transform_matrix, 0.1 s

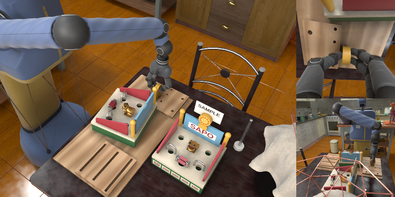R 741 173 79, -5 0 -100, -100 -3 5, 19, tips 0 -20 177, 15 21 178, -15 21 179. Base. Camera 1229 -756 1139, -34 58 -74, 84 54 3
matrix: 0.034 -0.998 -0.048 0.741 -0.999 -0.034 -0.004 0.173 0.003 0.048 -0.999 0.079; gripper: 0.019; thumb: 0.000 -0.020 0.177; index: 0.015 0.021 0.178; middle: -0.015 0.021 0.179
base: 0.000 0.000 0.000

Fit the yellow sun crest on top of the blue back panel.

matrix: 0.034 -0.998 -0.048 0.741 -0.999 -0.033 -0.004 0.173 0.003 0.048 -0.999 0.079; gripper: 0.003; thumb: 0.000 -0.016 0.176; index: 0.015 0.016 0.178; middle: -0.015 0.016 0.178
